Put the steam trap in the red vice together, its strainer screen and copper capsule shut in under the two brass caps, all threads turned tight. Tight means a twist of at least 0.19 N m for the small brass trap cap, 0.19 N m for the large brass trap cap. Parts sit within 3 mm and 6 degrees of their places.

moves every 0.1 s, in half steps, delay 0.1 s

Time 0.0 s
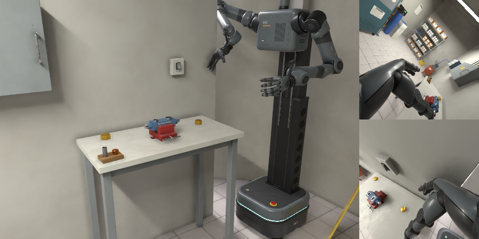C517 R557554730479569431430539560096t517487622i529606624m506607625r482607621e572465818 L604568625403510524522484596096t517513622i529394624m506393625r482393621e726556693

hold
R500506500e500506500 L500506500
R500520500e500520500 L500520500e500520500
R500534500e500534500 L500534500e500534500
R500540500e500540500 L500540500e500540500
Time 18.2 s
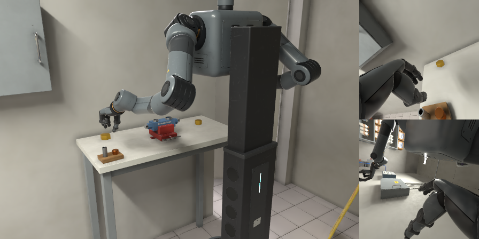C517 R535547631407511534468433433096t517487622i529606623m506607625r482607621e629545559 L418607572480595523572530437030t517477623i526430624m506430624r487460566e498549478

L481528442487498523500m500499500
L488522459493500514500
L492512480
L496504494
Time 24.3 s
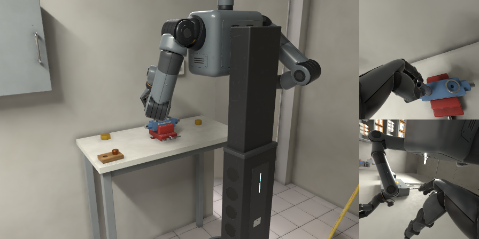C517 R535547631407511534468433433096t517487622i529606623m506607625r482607621e629545559 L463602634524597501573483433011t517467623i525437624m506441624r486457556e476573529

L494508500
L496508500
L497506501
L498504499500500504500
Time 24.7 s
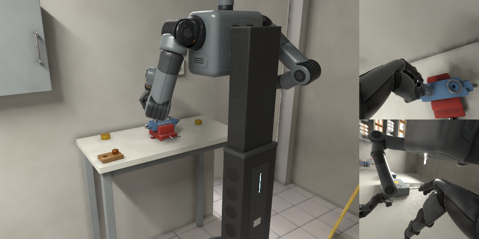C517 R535547631407511534468433433096t517487622i529606623m506607625r482607621e629545559 L462604634524597501573483433011t517467623i525437624m506441624r486457556e476573529

L503502499502500511500
L507502498503500516500
L509502499502500518500
L509502499502500518500t501486496
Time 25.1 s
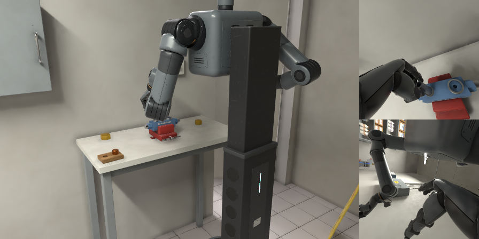C517 R536547631407511534468433433096t517487622i529606623m506607625r482607621e629545559 L463604634514599503574492433011t517467623i525437624m506441624r486457556e477573528

L509502499504500518500
L510502497504500518500
L510502497503502516500
L507502498502502511500
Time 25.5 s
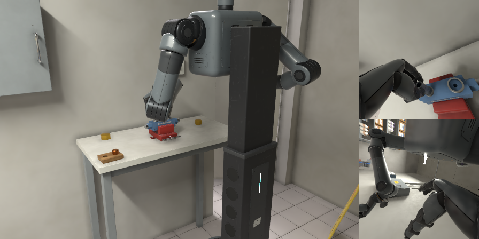C517 R536547631407511534468433433096t517487622i529606623m506607625r482607621e629545559 L465604634502600505574502433011t516467623i525437624m506441624r486457556e477573526

L504504500502500507500
L502504501
L502504501t503486496i499509497m500505498
hold
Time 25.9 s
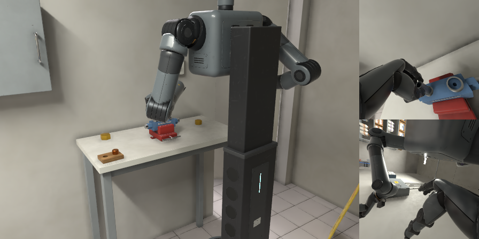C517 R536547631407511534468433433096t517487622i529606623m506607625r482607621e629545559 L465605634497600506574506433011t516467623i525437624m506441624r486457556e478573525

L500500500t502487496
Lm500504498
L500502500
L500514500
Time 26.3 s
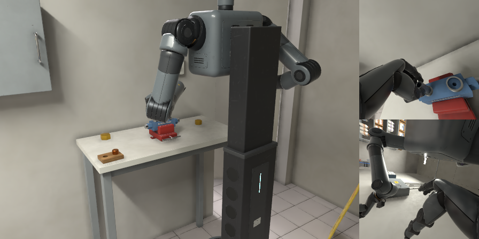C517 R536547631407511534468433433096t517487622i529606623m506607625r482607621e629545559 L465605634497600506574506433011t517467623i525437624m506441624r486457556e478573525

L503528499
L503532499e497498497
L502530501
L500518500
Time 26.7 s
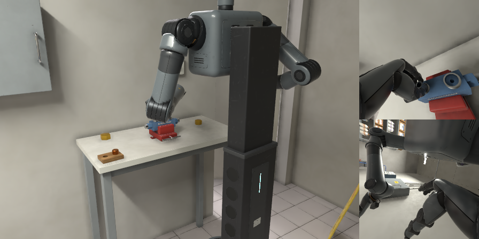C517 R536547631407511534468433433096t517487622i529606623m506607625r482607621e629545559 L466611634497600505574506433012t517467623i525437624m506441624r486457556e478573525

hold
hold
Lt501493498i500505499m500502499
L500502500500502500500t500501500i500501500m500501500
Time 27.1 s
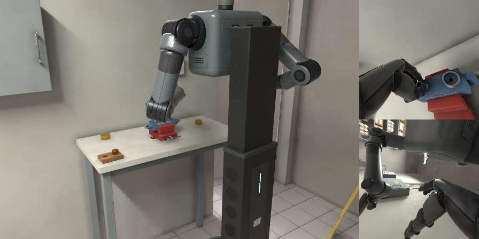C517 R536547631407511534468433433096t517487622i529606623m506607625r482607621e629545559 L466612634497600506574506433012t517467623i525437624m506441624r486457556e478572524

Li500499500m500499500
L498498499t500501500i500498500m500498500
L499482497t500501500i500497500m500497500
L495466492500498500500t500502500i500497500m500497500
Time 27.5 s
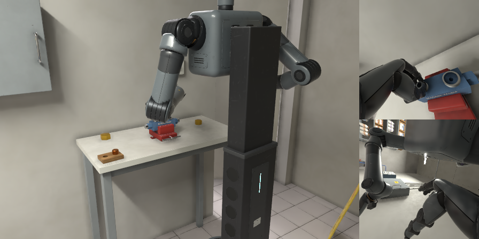C517 R535547631407511534468433433096t517487622i529606623m506607625r482607621e629545559 L466611634497600506573506432016t516470624i525435625m506439624r486457556e478572524

L480474467500498504500t500508500i501492500m500490501r500502504
L463492439502500507500t500512500i501489500m500486501r500503506
L452504422503500510500i501492500r500502507
L447508414504500512500r500501506e487460408
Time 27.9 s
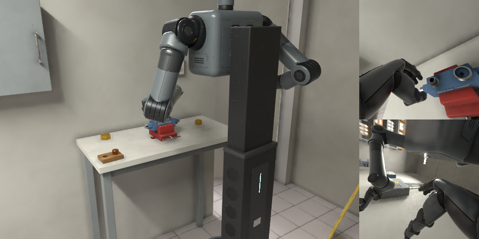C517 R536547631407511534468433433096t517487622i529606623m506607625r482607621e629545559 L458608622492599507573510433038t516480624i526424625m506426625r487460562e476569512

L447512412504500512500r500500504e488452406
L447516412505500515500r500500503e498448409
L447518412504498517500e506446417
L449518413504498517500e511444425
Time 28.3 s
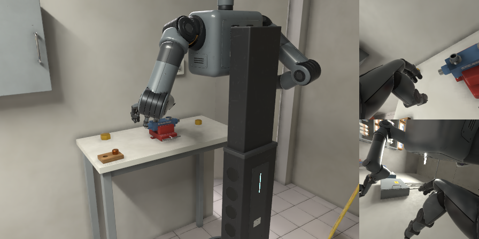C517 R535547631406511534468433433096t517487622i529606623m506607625r482607621e629545559 L446611603482598510572521434042t516482624i526424625m506424625r487460566e475557492

L447518412504500517500
L447518412505500515500
L447520412505500515500
L449520415503500514500e531460458
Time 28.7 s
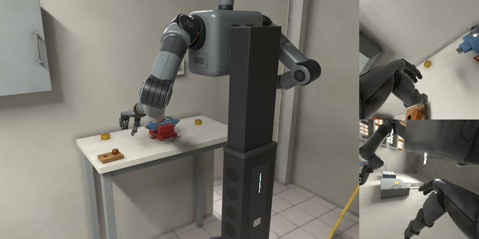C517 R535547631406511534468433433096t517487622i529606623m506607625r482607621e629545559 L434615583471595514569531434042t516482624i526424625m506424625r487460567e481545478

L451520420504498512500e529468468
L456518428503498510500
L466514442502500507500
L474510460
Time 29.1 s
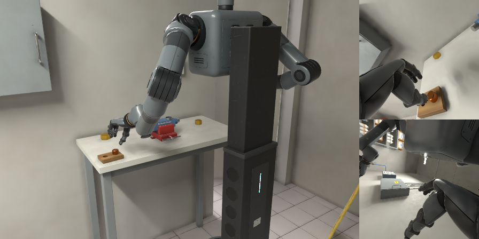C517 R535547631407511534468433433096t517487622i529606623m506607625r482607621e629545559 L425618569464592516567537435042t516482624i526424625m506424625r487460567e485540473

L486506480
hold
L500500500
hold
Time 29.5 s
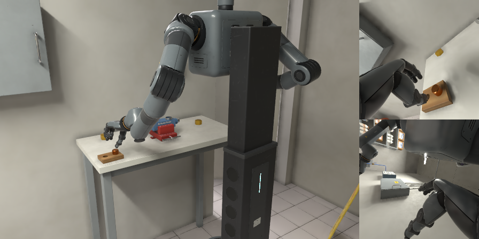C517 R535547631407511534468433433096t517487622i529606623m506607625r482607621e629545559 L423619565463592516566538435042t516482624i526424625m506424625r487460567e488540472

L499500502499500497500t501499500m500501500
L497510514493500485500t501495499i500502499m500503499r500500499e445486505
L495524524488500470500t500499500i500502500m500501500r500500501e396474517
L492538527482500457500r500500501
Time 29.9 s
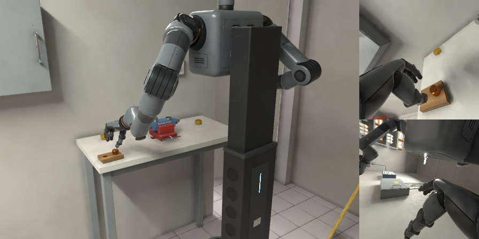C517 R536547631407511534468433433096t517487622i529606623m506607625r482607621e629545559 L423621567471595513569530434038t517480623i526425624m506426624r487460566e483538472

L492544527478500449500
L495542513482500463500
L497536501
L503522497
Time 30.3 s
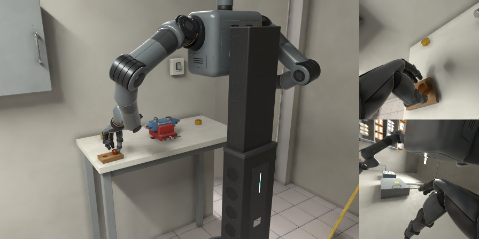C517 R535547631407511534468433433096t517487622i529606623m506607625r482607621e629545559 L422631571499600500573501432039t517481624i526426625m506425625r487460567e458532481

L505506498500498500500
hold
hold
hold
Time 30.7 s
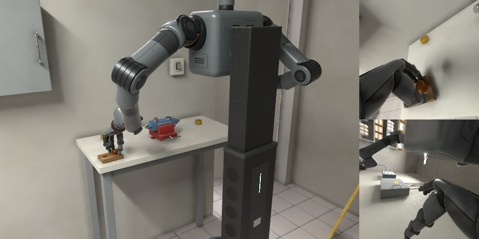C517 R536547631407511534468433433096t517487622i529606623m506607625r482607621e629545559 L422633570499600500574501433039t517481624i526426625m506425625r487460567e458534482

hold
Lt500496500i500505500m500505500
Lt500490500i499510500m500511500
Lt500497500i500501500m500502500r500500499
